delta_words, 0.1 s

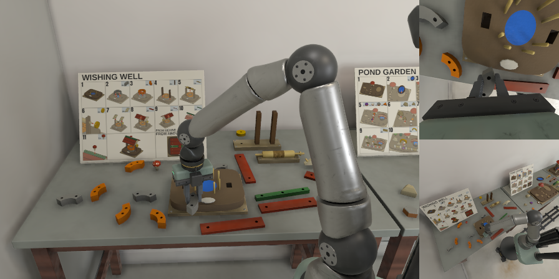R -54 635 787, -1 100 0, 95 1 32, 25. Camera 1611, 0 48 88, 100 1 0

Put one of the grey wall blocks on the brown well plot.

R right 16 up 36 away 26 ccw 1 close 12
